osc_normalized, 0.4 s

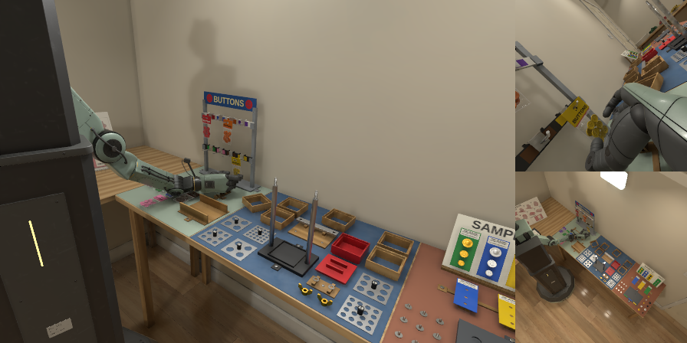R 141 -711 74, 23 -97 -8, -97 -24 10, 28, tips 22 23 129, 22 89 130, 8 52 85, -14 50 74. Base. Camera -827 -32 552, 72 -60 -36, -63 -78 4

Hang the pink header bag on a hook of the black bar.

[-0.006, 0.017, -0.001, 0.000, 0.000, 0.000, 0.49, 0.000, 0.000, 0.000, 0.000, 0.000, 0.000, 0.000, 0.003, 0.014, 0.000, -0.009, 0.020, 0.000, 0.000, 0.000]
